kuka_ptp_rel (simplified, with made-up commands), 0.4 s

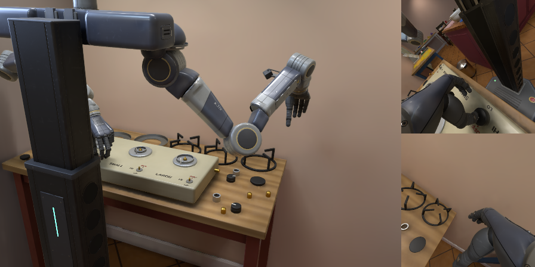R joints 80 53 -36 85 55 -94 -27, 421 -544 274, 0 0 -100, 100 0 0, 96, tips 15 -12 123, 21 106 124, 4 106 125, -13 107 122, -28 104 102. L joints 71 73 -136 131 77 -45 -56, 163 109 115, -1 0 -100, 40 92 0, 46, tips 15 -16 124, 24 -77 125, 6 -77 125, -10 -41 66, -22 -39 59. Torso joints 663. Base. Camera -706 -613 637, 87 32 -37, 36 -93 3

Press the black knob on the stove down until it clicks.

R: PTP_REL {A1 -0.13, A2 0.11, A3 -0.02, A4 -0.05, A5 -0.04, A6 0.00, A7 0.13}
L: PTP_REL {A1 -0.08, A2 -0.77, A3 -1.23, A4 -1.50, A5 -0.35, A6 0.87, A7 -1.05}
L: GRIP(44.9)
